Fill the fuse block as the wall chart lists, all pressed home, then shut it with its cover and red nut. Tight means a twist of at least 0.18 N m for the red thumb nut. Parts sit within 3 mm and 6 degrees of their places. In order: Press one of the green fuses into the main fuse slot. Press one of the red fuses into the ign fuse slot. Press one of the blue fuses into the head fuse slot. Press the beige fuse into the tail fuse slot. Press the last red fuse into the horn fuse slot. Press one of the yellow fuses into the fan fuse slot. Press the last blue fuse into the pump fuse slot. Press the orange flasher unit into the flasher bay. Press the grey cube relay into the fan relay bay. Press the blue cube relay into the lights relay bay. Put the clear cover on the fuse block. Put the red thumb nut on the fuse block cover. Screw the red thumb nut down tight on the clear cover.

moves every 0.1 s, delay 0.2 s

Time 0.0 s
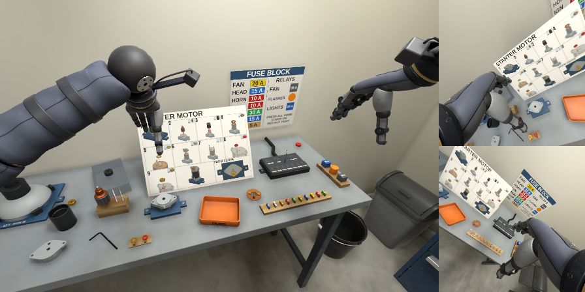C533 R578551350500600500467500595096t515488623i521606624m504606625r487607622l472604602e630529266 L460566362500600500533500405096t515512623i521394624m504394625r487393622l472396602e411546288 E481534

hold
R500498500 L500498500
R500494500e500494500 L500494500e500494500
R500488499e500487500 L500488500e500488500
R500482499e500482500 L500482499e499482500
R499478499e500479500 L500478499e500479500
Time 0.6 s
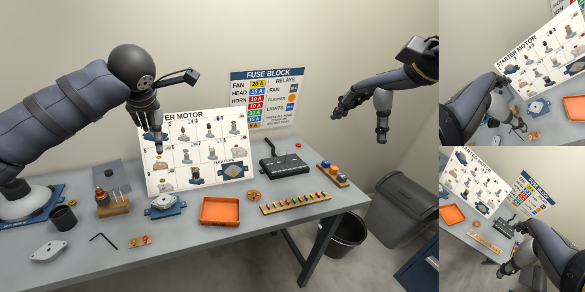C533 R578551350500600500467500595096t515488623i521606624m504606625r487607622l472604602e630530266 L460566362500600500533500405096t515512623i521394624m504394625r487393622l472396602e411547288 E481534

R499473500e499476501 L499474500e501476500
R500474500e499477501 L499474500e501477500
R500478500e500479500 L500478500e500479500
R500480500e500479500 L500480500e500479500
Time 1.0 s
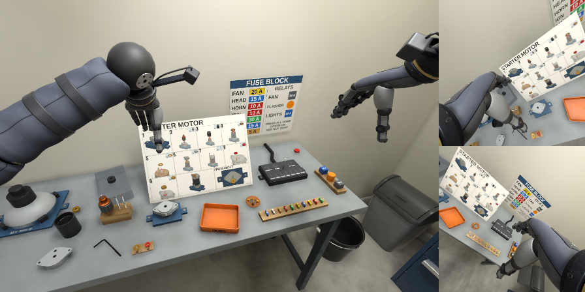C533 R578549350500600500467500595096t515488623i521606624m504606625r487607622l472604602e630530266 L460565362500600500533500406096t515512623i521394624m504394625r487393622l472396602e411547288 E481534

R500480500e500479500 L500480500e500479500
R500479500e500479500 L500479499e500479500
R500478500e500479500 L500479499e500479500
R500479500e500479500 L500479500e500479500
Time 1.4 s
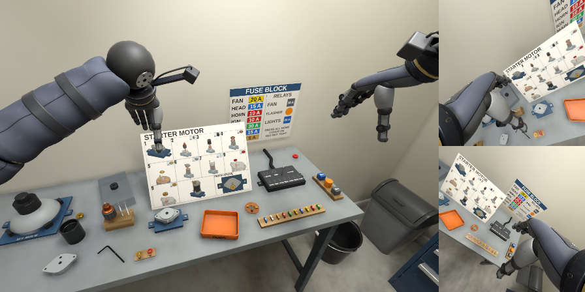C533 R578549350500600500467500595096t515488623i521606624m504606625r487607622l472604602e629529266 L460565362500600500533500405096t515512623i521394624m504394625r487393622l472396602e411546288 E481534

R500480500e500480500 L500479500e500479500
R500480500e500481500 L500480500e500480500
R500481500e500481500 L500481500e500482500
R500481500e500481500 L500481500e500481500
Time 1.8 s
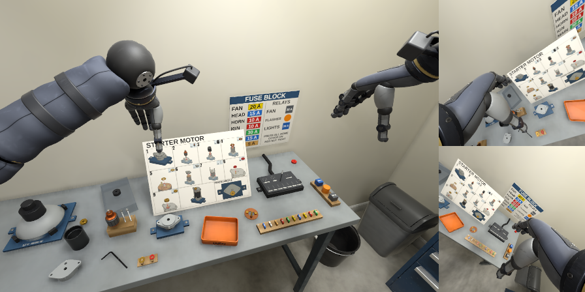C533 R578549350500600500467500595096t515488623i521606624m504606625r487607622l472604602e629529266 L460565362500600500533500405096t515512623i521394624m504394625r487393622l472396602e411546288 E481534

R499481499e500481500 L500481500e500481500
R499481499e500481500 L499481499e500481500
R500482500e500482500 L500483499e499482500
R500486500e501484500 L500486500e499484500
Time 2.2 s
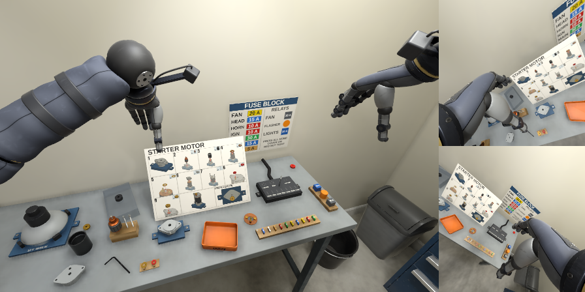C533 R578549350500600500467500595096t515488623i521606624m504606625r487607622l472604602e629529266 L460565362500600500533500405096t515512623i521394624m504394625r487393622l472396602e411546288 E481534

R500492500e501489499 L500492500e499490500
hold
hold
hold
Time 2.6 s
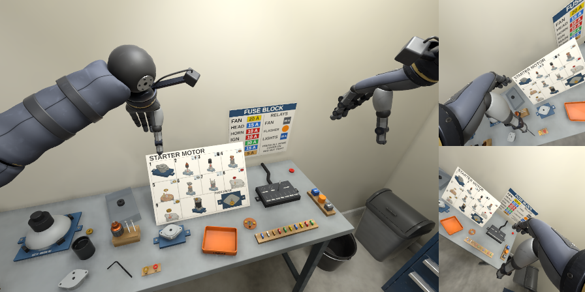C533 R578551351500600500467500595096t515488623i521606624m504606625r487607622l472604602e630529266 L460566362500600500533500405096t515512623i521394624m504394625r487393622l472396602e411546288 E481534

hold
hold
B502500496
B508500484
B517500467
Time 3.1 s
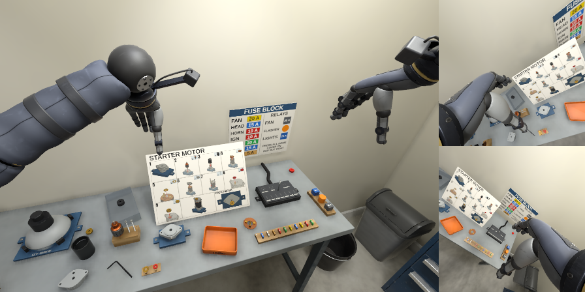C533 R578551350500600500467500595096t515488623i521606624m504606625r487607622l472604602e630529266 L460566362500600500533500405096t515512623i521394624m504394625r487393622l472396602e411546288 E481534

R501501502 L501501503 B525499451
R502502504 L502502505 B530498440
B532498437
B531498442
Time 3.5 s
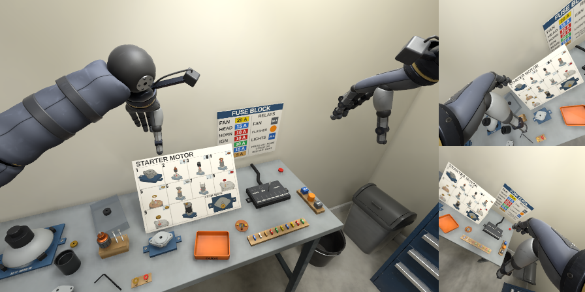C533 R578550350500600501467499595096t515488623i521606624m504606625r487607622l472604602e630529267 L460566362500600500533500405096t515512623i521394624m504394625r487393622l472396602e412546290 E481534

R501499498 B527499450
B519499464
B510500481
R498498497 B508500495
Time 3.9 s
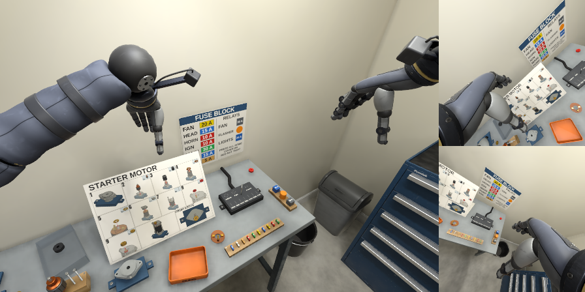C534 R578551350499600500467500595096t515488623i521606624m504606625r487607622l472604602e629529264 L461566362500600500533500405096t515512623i521394624m504394625r487393622l472396602e411546287 E481534

R497498497 L498498496 B518500501
B532500501
B542500500
B543500500
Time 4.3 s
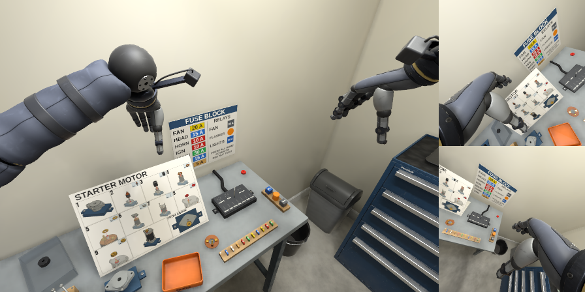C533 R578550351499600501467499595096t515488623i521606624m504606625r487607622l472604602e629529268 L460565362500600500533501405096t515512623i521394624m504394625r487393622l472396602e410546290 E481534

B535500500
B520500500
B508500495
B508500482
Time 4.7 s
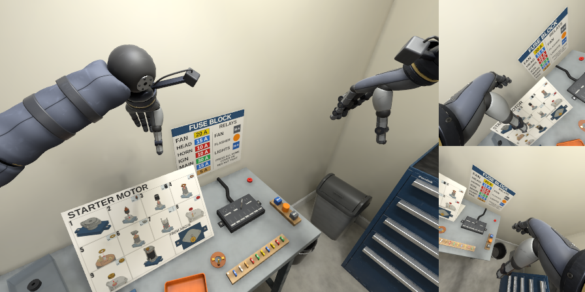C534 R578551350500600499467501595096t515488623i521606624m504606625r487607622l472604602e631529262 L460567361500600499533499406096t515512623i521394624m504394625r487393622l472396602e412546285 E481534

R506495482 B516499464
R506499494 L504497496 B525499449
R502506511 L501506512 B531498440
B535498436
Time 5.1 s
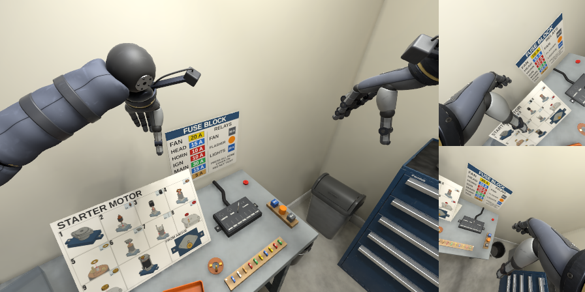C533 R578549349500600501467499595096t515488623i521606624m504606625r487607622l472604602e630529267 L461565361500600501533501405096t515512623i521394624m504394625r487393622l472396602e411546290 E481534

B535498436
B532498442
B525499450
B518499465
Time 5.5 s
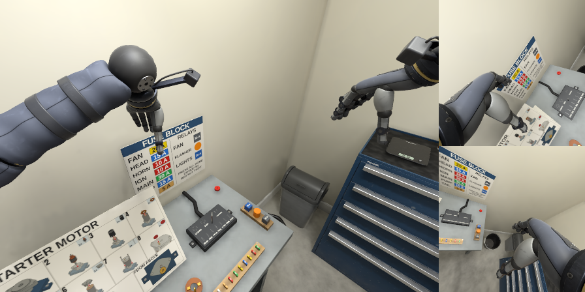C534 R579551350500600499467501595096t515488623i521606624m504606625r487607622l472604602e631529262 L461567362500600499533499406096t515512623i521394624m504394625r487393622l472396602e413546285 E481534

R501498493 B509499481
L496500499
R493500503 L493502502
hold
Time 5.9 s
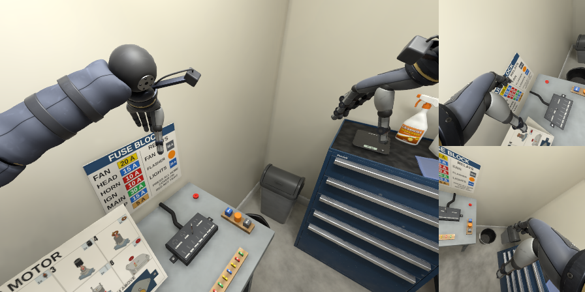C533 R578551350499600500467499595096t515488623i521606624m504606625r487607622l472604602e628529266 L460566362500600500533500405096t515512623i521394624m504394625r487393622l472396602e410546289 E481534

hold
hold
hold
hold
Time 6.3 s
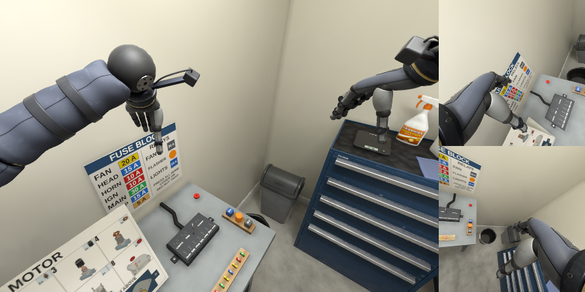C533 R578550350500600500467500595096t515488623i521606624m504606625r487607622l472604602e631529265 L460566362500600500533500405096t515512623i521394624m504394625r487393622l472396602e412546288 E481534

hold
hold
B500500500
E510507
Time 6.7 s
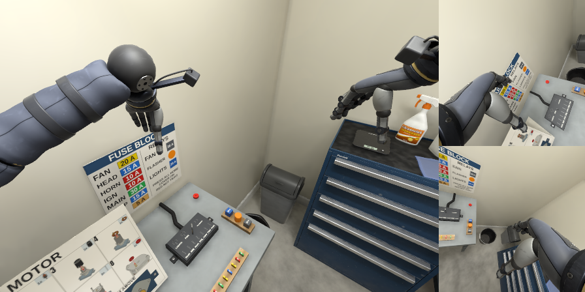C533 R578551350500600500467500595096t515488623i521606624m504606625r487607622l472604602e630529266 L460566362500600500533500405096t515512623i521394624m504394625r487393622l472396602e411546288 E481534

E534524
E567547
E598569
E616581
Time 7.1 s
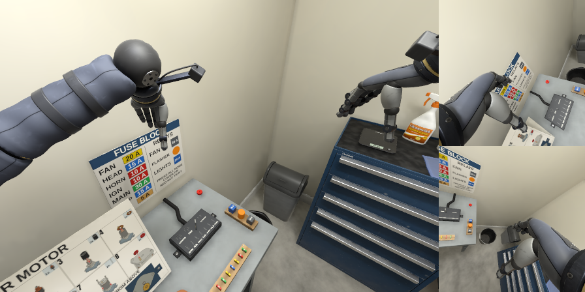C535 R583550347500600500472500596096t515488623i521606624m504606625r487607622l472604602e631528260 L466565364500600500528500404096t515512623i521394624m504394625r487393622l472396602e414545293 E484535

E616582
E599570
E566547
hold
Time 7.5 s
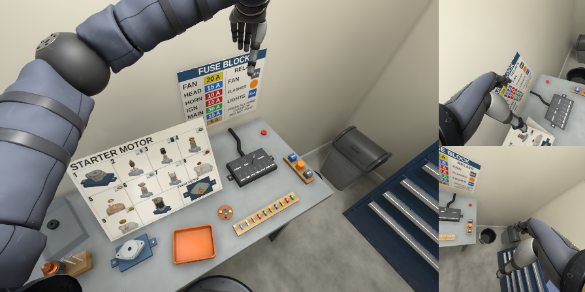C551 R622544311500600500510500599096t515488623i521606624m504606625r487607622l472604602e634523212 L520560371500600500490500400096t515512623i521394624m504394625r487393622l472396602e445540324 E506551

hold
hold
hold
hold
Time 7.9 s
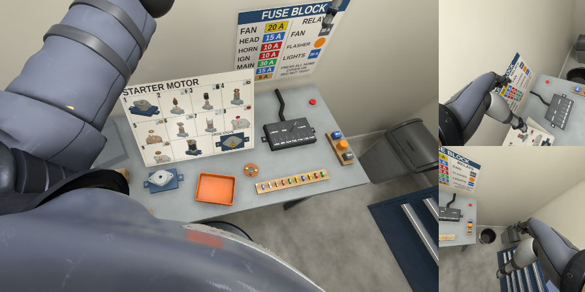C563 R640541277500600500538500592096t515488623i521606624m504606625r487607622l472604602e623519179 L559557363500600500462500407096t515512623i521394624m504394625r487393622l472396602e473536340 E523563

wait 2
Rm500497500
Ri498500500m500480498r500487501l500497502
Ri496500500m500453483r500460494l502476507
Ri495500500m502446459r502440468l506444494
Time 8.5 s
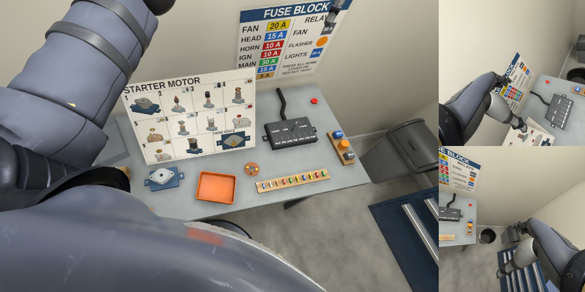C563 R640541276500600500538500592096t515488623i521606624m504604625r487606622l472604602e622519178 L560557363500600500462500408096t515512623i521394624m504394625r487393622l472396602e474536340 E523563

Rm503463455r503452451l507441464
Ri498500500m502487470r502479456l504465454
Rr501496477l501494469
Rm500500496l500501487
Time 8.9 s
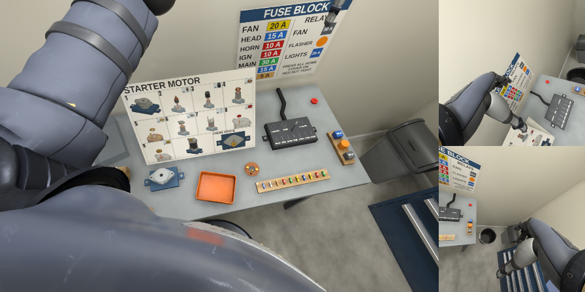C563 R640541276500600500538500592072t515488623i516604624m506546587r489544590l478546594e622519178 L560557363500600500462500408096t515512623i521394624m504394625r487393622l472396602e474536340 E523563

hold
Rr500500498l501500498
Rl500500499 Li501500500r500513502l500503502
Li502500500m501500500r500540494l502524507
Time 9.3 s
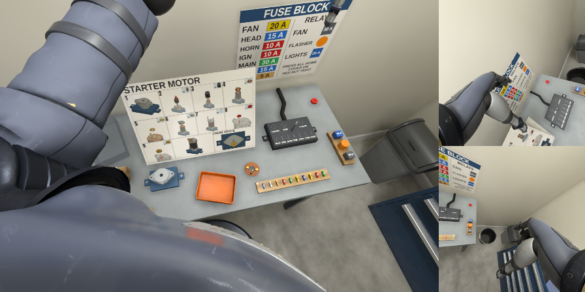C563 R640541276500600500538500592072t515488623i515606624m506544574r490540567l479539560e622519178 L560557363500600500462500408096t515512623i521394624m504394625r487393622l472396602e474536340 E523563

Li502500500m502500500r502560468l506556494
Lr503549450l507559464
Lr502522455l504535454
Lr501504477l501506469
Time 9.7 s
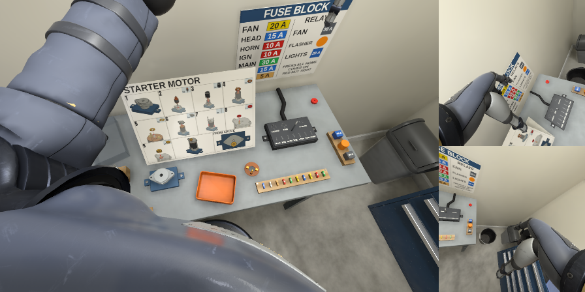C563 R640541276500600500538500592072t515488623i515606624m506544574r490540566l478539560e622519178 L560557363500600500462500408096t515512623i523395624m505394625r487439612l474427609e474536340 E523563

Ll500499487
Lr500500498
Re504508501 Lr500499499l501500498
Re510518506 Ll500500499
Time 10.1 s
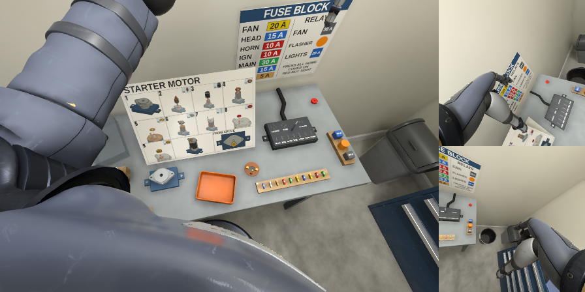C563 R640541276500600500538500592072t515488623i515606624m506544574r490540566l478539560e622519178 L560557363500600500462500408096t515512623i523394624m506394625r490460567l478461561e474536340 E523563

Re514526510
Re514527512
R499502501t500504501i500496501e512525512 L498501500t500496501i500507501m500504500
R494510505500503500500t500512502i500489502e508517510 L487504500500499500500t500488501i500515501m500512500
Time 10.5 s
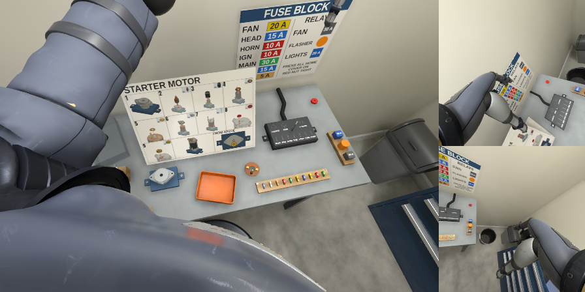C563 R640541276500600500538500592072t515488623i515606624m506544574r490540566l478539560e626526181 L560556363500600500462500408096t515512623i523394624m506394625r490460567l478461560e474536340 E523563

R487521509500506500500t500512501i500487501e504511504 L474508499500498500500i501514500m500512500
R479533515500509499500t500512500i500487500 L458511498500497500500t500487500i501511500m500512500
R474541519501512499500t500510500i500489500 L447513498500497500500t500488500i500512500m500512500
R475541518501511499500t500511500i500488500e512535523 L449513499500497500500t500487500i500512500m500512500
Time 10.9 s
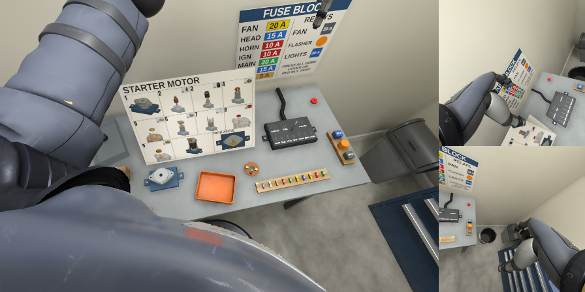C563 R636548279500600501544499590053t515500625i515592626m506544574r490540566l478539560e629534185 L552559362500600500463500407078t515501624i524410625m506406625r490460567l478461560e468538342 E523563

R479535514501510499500t500512500i500488500e515552533 L458510499499497500500t500488500i500505500m500512500
R483533513501510500500t500510500i500488500e510546532 L463509498499497501500t500496500i500504500m500505500
R480538514501511500500t500509500i500488500 L457510496499496501500t500497500m500504500
R473544515501512499500t500509500i500488500 L446511496500495500500r500500499
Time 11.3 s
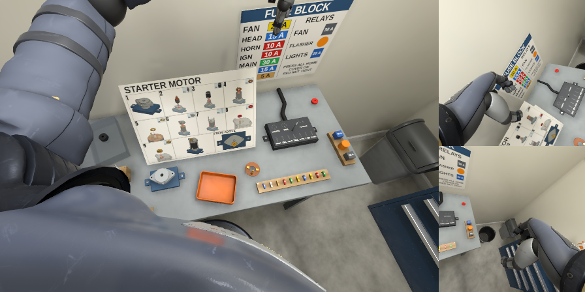C563 R628563285501600502557498582034t515512625i515579625m506544574r490540566l478539560e635548193 L534564362501600500468501405051t515487624i524421625m506419625r490460567l478461560e451544344 E523563

R467546516501513499500t500510500i500488500 L440511496500495500500t501486498i499507499m500508498r500500498l501499498e444506488
R466547516500514499500t500511500i500494500 L438512496499495500500t500497500i500502500m500502500r500500499l501500500
R468548515500514499500t500509500i500497500 L440512496499494500500t499502500i500498500m500499500r500500501
R470548513501514499500t501509498i502489497m500500499l501500499e487541540 L443512495500494501500r500500501l500500501
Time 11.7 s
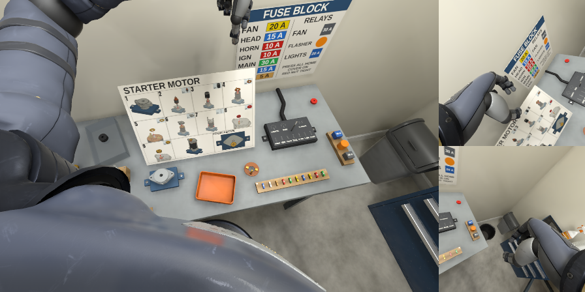C563 R615585293502600503573496569013t515525625i515562626m506544574r490540566l478539560e635566208 L508570360501600500475501403036t516478624i523427625m506427624r490460565l479461559e429549341 E523563

R472544511501513499500t500502500i500498500m500499500l501500500e487532535 L449510495500494501500
R473539509501512499500t500507498i501494498e493512531 L452509494499495501500t500501500
R472538508501511499500t501518494i502485494m500500497r500501498l500501498e499492532 L453509495500495500500
R472538507501511500500t499500501i499503501m500501500r500501500l500501500e501483536 L453511495500494500500
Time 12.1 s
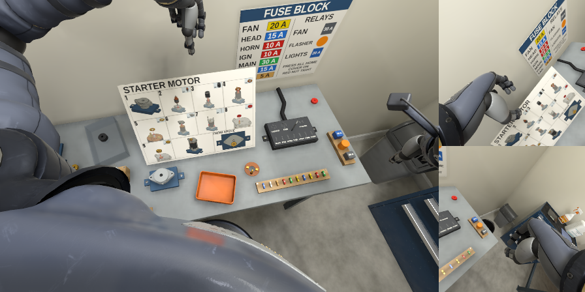C563 R601604299504600504585495553001t516534624i516556625m506543574r490540566l479539560e630582225 L484574358500600500484500401044t515483624i523424625m506424625r490460566l479461560e405551330 E523563

R472539506500511500500t499495502m500500501r500500501l500500501e498483541 L453512495500494500500
R470542506500511500500i499507502m500500502e490486548 L450514494500494500500
R468546505500512500500e482493552 L446516493499493501500
R465547504501513499500e474503551 L445519492499492500500
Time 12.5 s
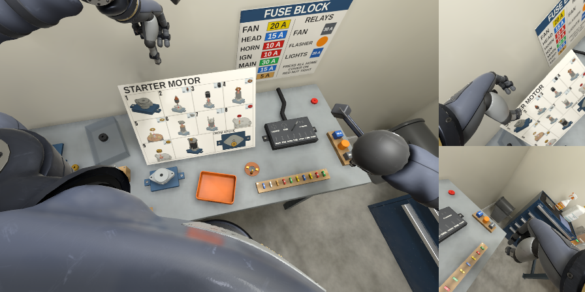C563 R589621302506600504592493537000t515536624i516557625m506544574r490540566l479539560e629577241 L463579355500600501492501400044t515483624i523423625m506424625r490460566l479461560e387549313 E523563

R464547504501513499500e467513545 L445522492500492500500
R464547503501512500500e463521536 L446524492500492500500e483481440
R465546502500512500500e462527527 L448527492500492500500
R475542501500508500500e469526515 L450531492501492500500
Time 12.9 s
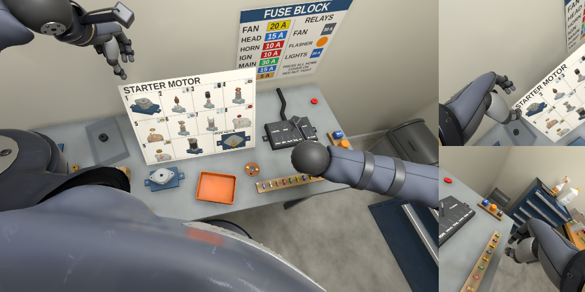C563 R574641304508600505598491519001t515535624i516559626m506544574r490540566l479539560e618578262 L439588352500600500504500400044t515483624i523423625m506424625r490460566l479461560e373541286 E523563

R487536501500504500500e481520504 L452534491500492501500
R496526500e490513499 L455537491500492500500
R499515500e496506498 L458540492500492500500
R500506499e500502499 L460543493500493500500
